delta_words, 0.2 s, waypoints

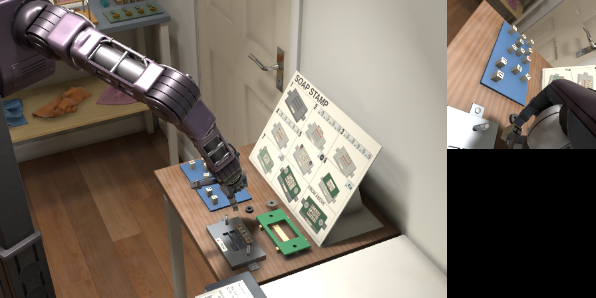R -1 1052 1278, 20 98 -6, -2 6 100, 4, tips 13 27 104, 14 49 105, 6 38 53, -8 35 48, -18 35 43. Base. Camera 1140, -1 57 82, 100 3 0

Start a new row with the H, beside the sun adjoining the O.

R right 7 down 3 near 48 tipnear 4 ccw 13 tipright 1 close 4t501511497i502489496m500500500r500499500l500500500 B500500500
